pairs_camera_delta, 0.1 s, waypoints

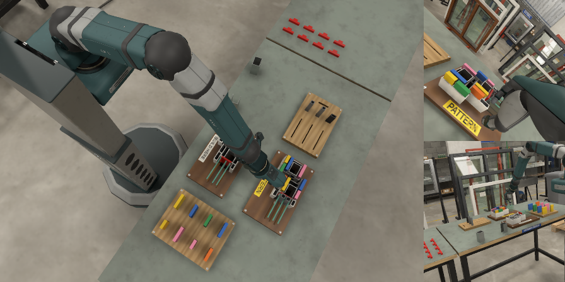R 202 140 991, -2 33 94, 85 50 -16, 18, tips 15 23 124, 15 70 125, 6 44 74. Base. Camera 1960, 2 -33 -94

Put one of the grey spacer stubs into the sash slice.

position x=+0 y=+0 z=+1 rotation rx=+0.0 ry=-0.1 rz=+0.1 grip=+1 thumb thumb_x=+0 thumb_y=+0 thumb_z=+1 index index_x=+0 index_y=+0 index_z=+0 middle middle_x=+0 middle_y=+0 middle_z=+0 | base forward=+105 left=+0 turn_left=-0.3
